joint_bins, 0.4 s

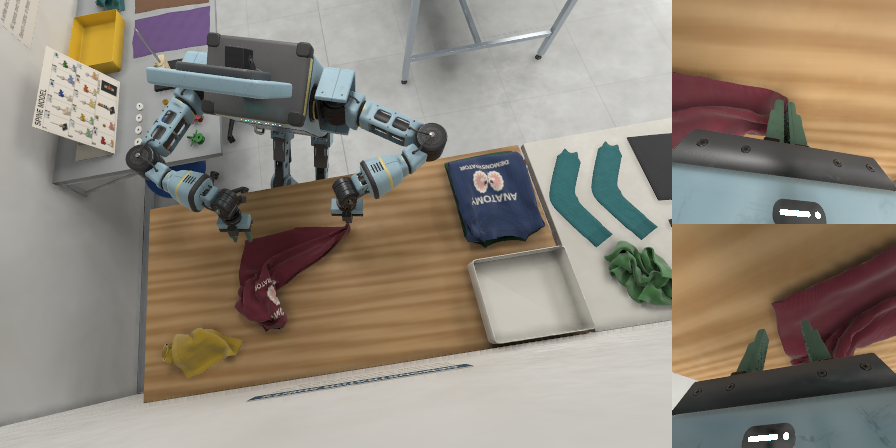R joints 118 20 -97 101 72 -78 72, 530 -30 71, 31 5 -95, -21 98 -1, 46. L joints 122 80 -101 134 81 -82 65, 378 345 69, 10 2 -99, -17 98 0, 4. Torso joints 394. Base. Camera 781 495 1270, -30 -15 -94, -22 97 -9

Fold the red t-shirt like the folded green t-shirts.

125 128 127 128 126 129 130 107 128 128 128 128 128 128 128 0 128 128 128 128
